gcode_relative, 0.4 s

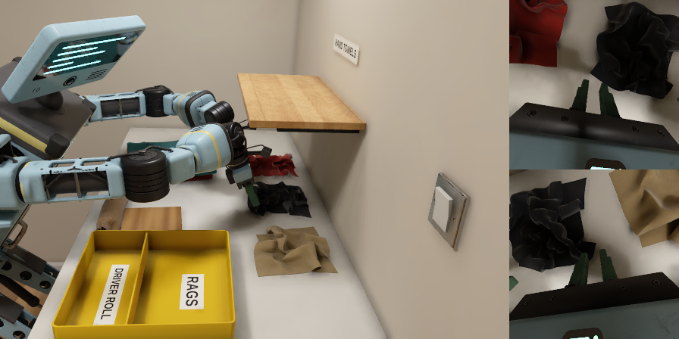R 688 -17 56, 40 1 -92, 0 -100 -1, 22. L 673 173 55, 40 1 -92, 0 -100 -1, 21. Base. Camera 536 -1184 661, 11 91 -40, 99 -10 5

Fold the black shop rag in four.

T1 G91 G1 X9.8 Y3.6 Z-2.5 A-0.2 B2.3 C2.8 S21.9
T2 G91 G1 X11.8 Y-1.7 Z-5.1 A0.1 B3.7 C-4.6 S20.8
